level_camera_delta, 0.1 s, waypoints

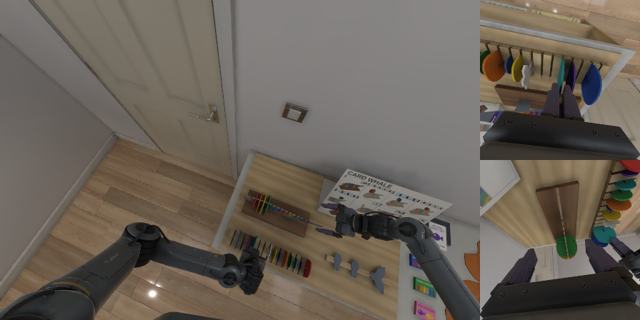R 344 817 86, -57 79 23, -36 0 -93, 94. L 56 912 -45, 11 94 32, -93 -2 36, 11. Base. Camera 1040, 0 92 39, 100 0 0

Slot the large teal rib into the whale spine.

R500500500499500499500 L500511500500500499500 B500500500
